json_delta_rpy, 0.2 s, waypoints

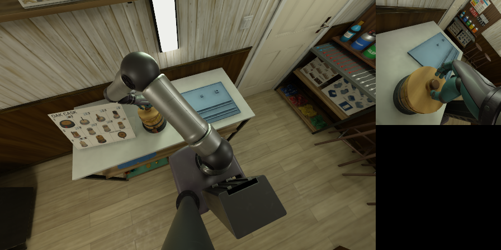R 527 222 235, 0 -1 -100, 18 -98 1, 43, tips 15 18 124, 24 75 126, 6 76 125, -10 40 65, -22 40 59. Base. Camera 1 135 918, 41 -15 -90, -35 -94 0

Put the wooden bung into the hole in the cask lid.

{"arm": {"position": {"x": -20.6, "y": -68.3, "z": 95.9}, "rotation": {"roll": 0.6, "pitch": 0.1, "yaw": -0.5}, "grip": 0.45, "thumb": {"thumb_x": -0.1, "thumb_y": 0.1, "thumb_z": 0.0}, "index": {"index_x": 0.0, "index_y": 0.8, "index_z": -0.1}, "middle": {"middle_x": -0.1, "middle_y": 0.5, "middle_z": 0.2}, "ring": {"ring_x": 0.0, "ring_y": -0.1, "ring_z": 0.8}, "little": {"little_x": 0.2, "little_y": -0.3, "little_z": 0.7}}, "base": {"forward": 0.0, "left": -0.3, "turn_left": 0.0}}
